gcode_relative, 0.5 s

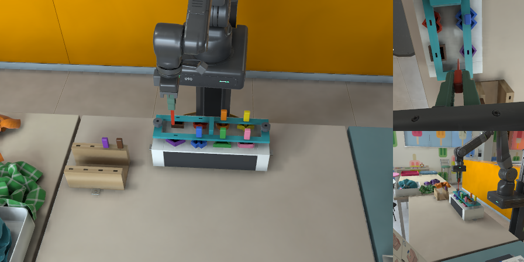R 478 -77 216, 0 -1 -100, 100 5 0, 11. Base. Camera 1396 104 1125, -67 -8 -74, -11 99 0

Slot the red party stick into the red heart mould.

G91 G1 X-51.1 Y60.8 Z-9.0 A0.0 B0.0 C0.0 S8.0
